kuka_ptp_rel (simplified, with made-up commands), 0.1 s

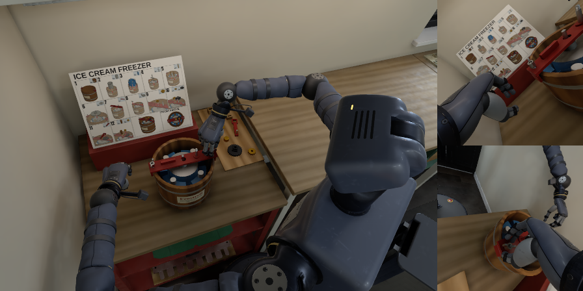R joints 79 45 -86 94 113 -65 -59, 497 -122 221, 0 0 -100, -19 98 0, 27, tips 15 26 124, 24 68 125, 7 68 125, -10 41 63, -21 39 59. L joints 73 49 -90 85 97 -21 -21, 647 169 192, 24 -24 -94, -66 67 -34, 24, tips 15 -27 124, 24 -66 126, 7 -66 125, -10 -40 66, -21 -40 59. Torso joints 724. Base. Camera 101 396 1063, 36 -51 -78, -76 -64 6

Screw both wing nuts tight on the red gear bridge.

R: PTP_REL {A1 0.41, A2 0.06, A3 0.25, A4 0.14, A5 0.19, A6 -0.44, A7 0.33}
R: GRIP(27.8)
L: GRIP(24.4)
